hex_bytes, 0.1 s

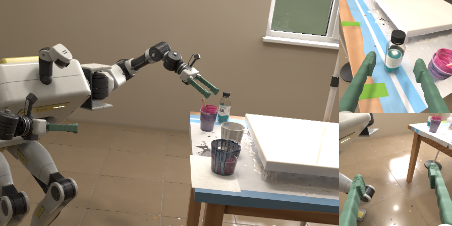R -326 574 1464, 48 28 83, 88 -20 -44, 124. L 252 544 2015, 78 42 -47, -52 0 -86, 76. Camera 673, 3 31 95, 99 -10 0

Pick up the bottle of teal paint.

8008008008008008000007DE801849800800800639
